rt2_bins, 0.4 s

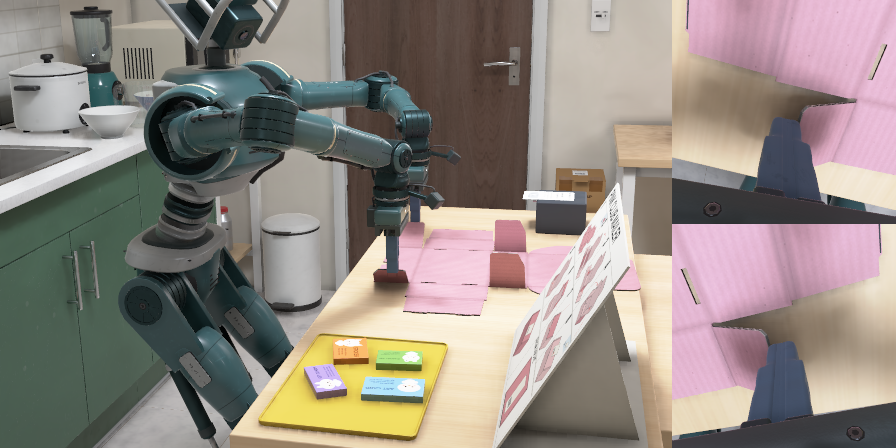R 427 -204 56, 1 -1 -100, 1 -100 1, 0. L 421 147 56, 0 1 -100, 2 -100 -1, 0. Base. Camera 700 -1853 609, -22 94 -27, 98 22 -2

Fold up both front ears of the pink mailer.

0 127 161 142 138 129 127 255 128 95 142 118 127 127 254 128 128 128
